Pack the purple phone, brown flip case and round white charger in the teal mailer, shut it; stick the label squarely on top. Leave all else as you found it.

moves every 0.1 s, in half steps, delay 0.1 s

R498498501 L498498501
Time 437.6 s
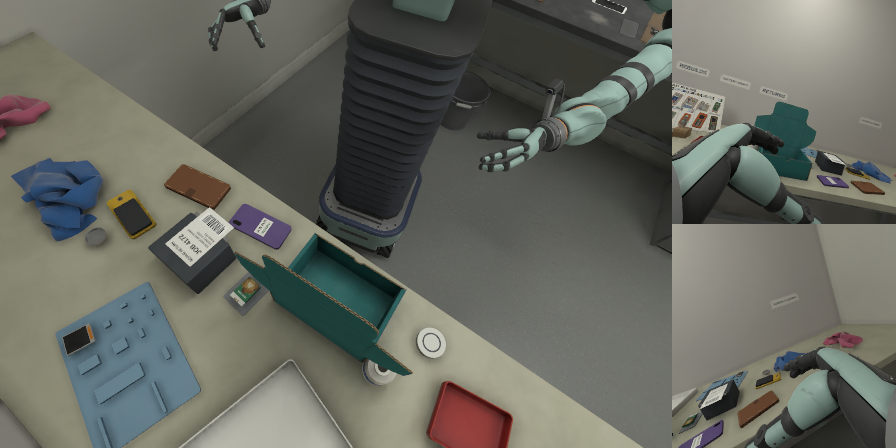C562 R453615421517538409403490478081t513490603i518589604m503590605e504605529 L578617355407535515526528592081t513510603i518411604m503411605e676580410

B503502499
B509507496
B518514491
B528521487
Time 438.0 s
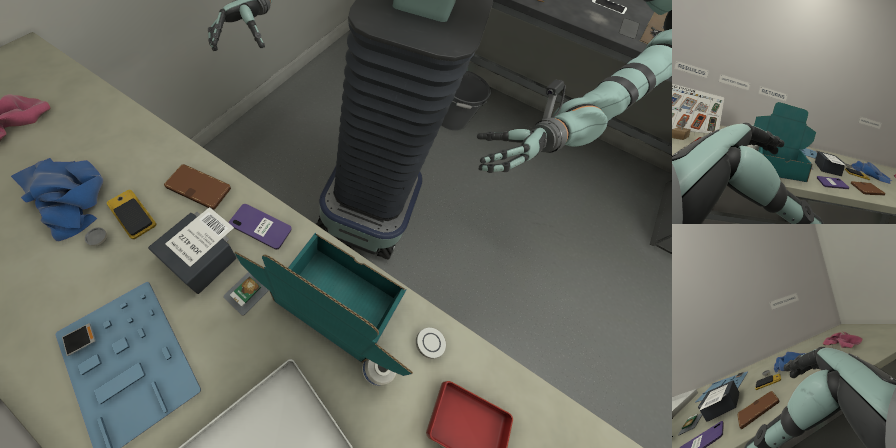C562 R453614419516537409403490479081t513490603i518589604m503590605e507605525 L578617352408535516527529592081t513510603i518411604m503411605e677581404

B536527484
B542532481
B547535479
B550537477
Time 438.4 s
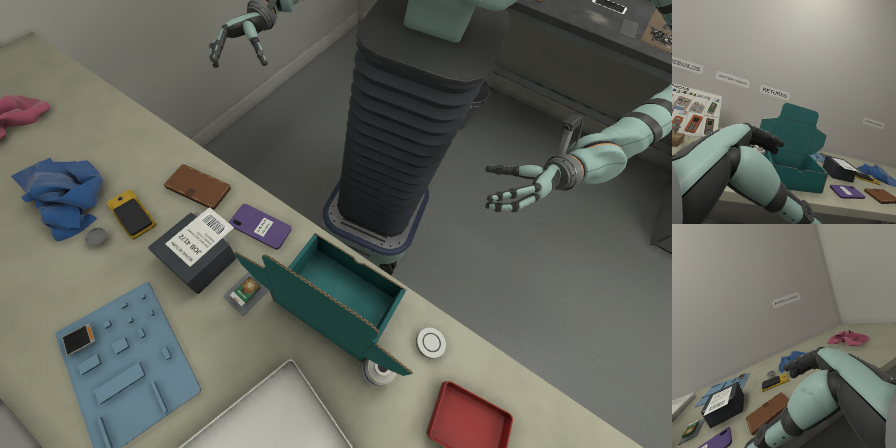C562 R457614401511538408402490485081t513490603i518589604m503590605e516606506 L577618327409535522532528590081t513510603i518411604m503411605e679581375

B551538477
B551538477
B549537477
B545534479
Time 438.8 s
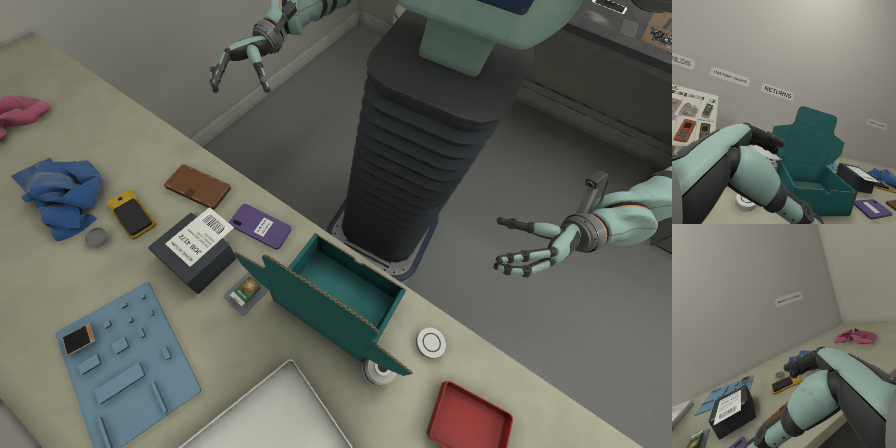C562 R460615382504538408401490492081t513490603i518589604m503590605e526605482 L575618299411534528539528588081t513510603i518411604m503411605e680581340

L498496501 B540530482
B533525485
B525518488
B516512493
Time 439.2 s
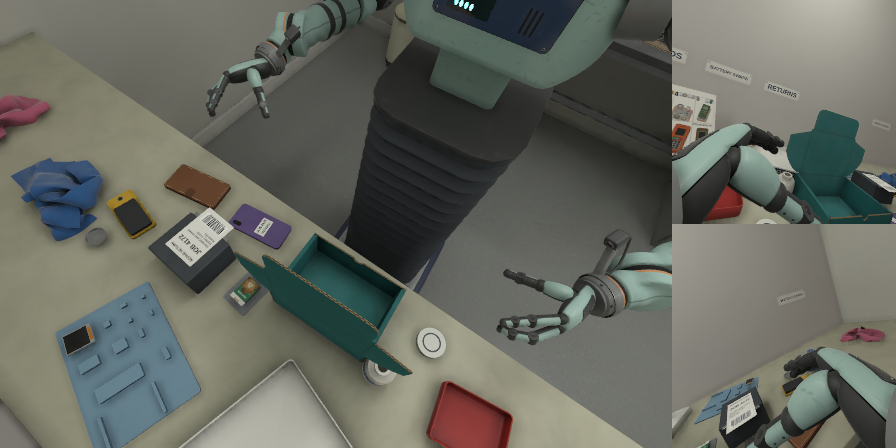C562 R460615367500538408401490496081t513490603i518589604m503590605e531605465 L571618279412534533543528586081t513510603i518411604m503411605e678581316

B507505497
hold
hold
hold
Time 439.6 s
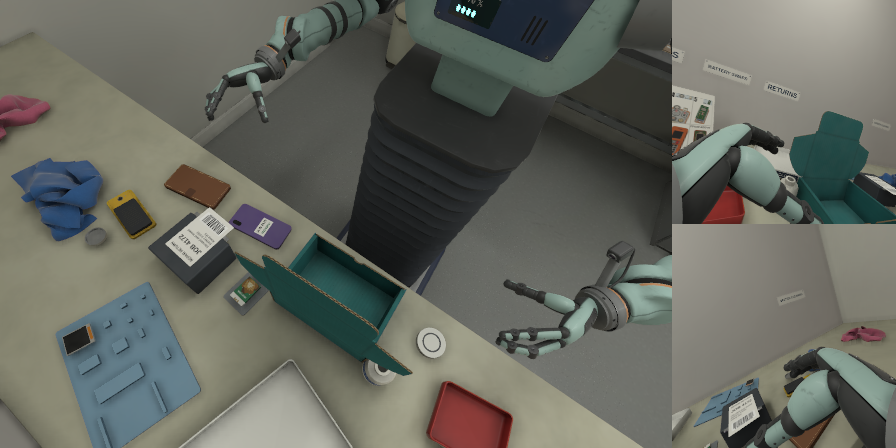C562 R460615368499538407401490497081t513490603i518589604m503590605e532605463 L571617279412535533543528586081t513510603i518411604m503411605e678581313

hold
hold
R499498496
hold
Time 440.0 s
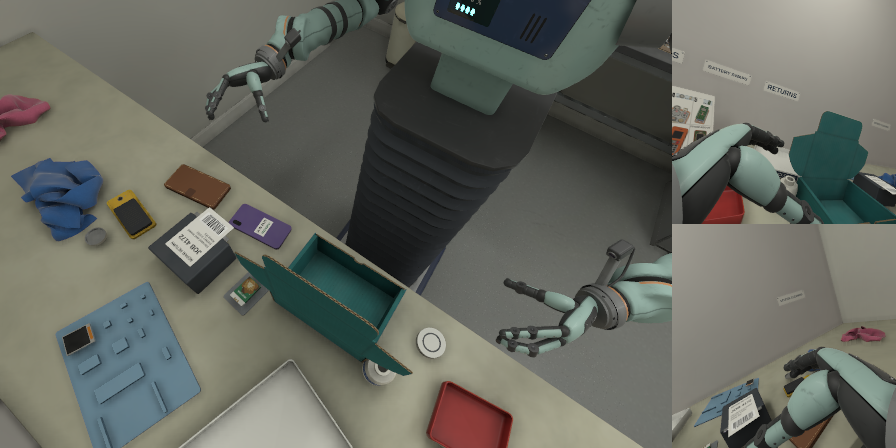C562 R460615367499538407401490497081t513490603i518589604m503590605e532605463 L571618278412535533543528586081t513510603i518411604m503411605e678580313

hold
hold
Ri499500500m500496500
Ri498500500m500476497
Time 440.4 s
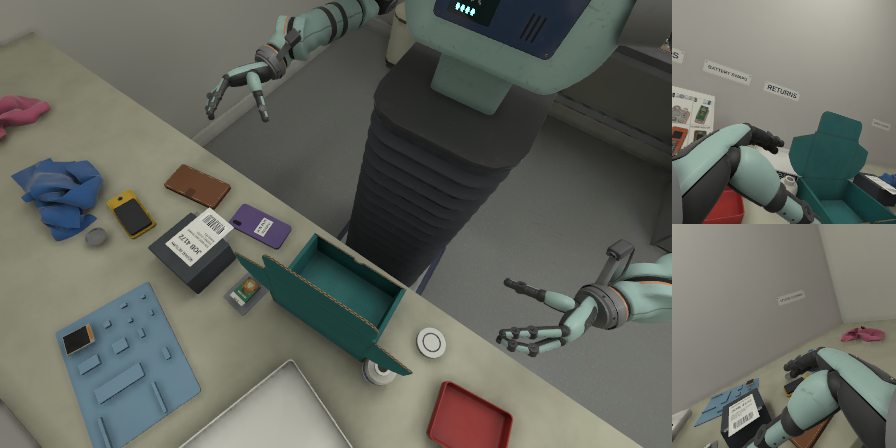C562 R460614367499538407401490497081t513490603i518589604m503589605e532605463 L571617278412535533543528586081t513510603i518411604m503411605e678580313

Ri496500500m501455480
Ri496500500m501455466
Rm501473462
Rm501490476
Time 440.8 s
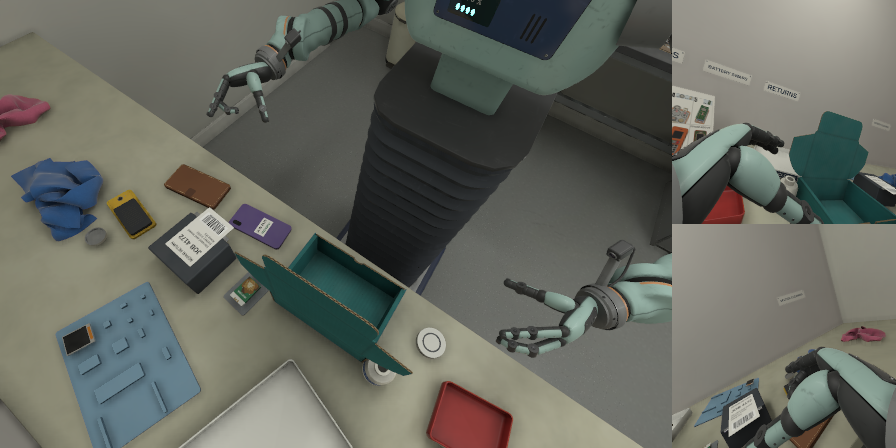C562 R460614367499538407401490497061t513490603i514588604m504539574e532605463 L571618278412535533543528586081t513510603i518411604m503411605e678580313

Rm501498490
Rm500499497
R497502499
R484526494513494501500m500500499
